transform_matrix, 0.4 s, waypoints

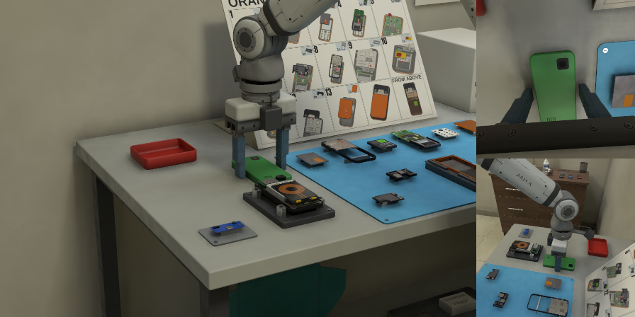R 576 -131 14, 0 0 -100, -59 -81 0, 68. Camera 48 1010 490, 42 -84 -34, -90 -44 -1
matrix: 0.807 -0.591 -0.004 0.576 -0.591 -0.807 0.002 -0.131 -0.005 0.001 -1.000 0.014; gripper: 0.068

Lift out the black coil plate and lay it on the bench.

matrix: 0.806 -0.591 -0.004 0.570 -0.591 -0.806 0.001 -0.125 -0.004 0.002 -1.000 0.039
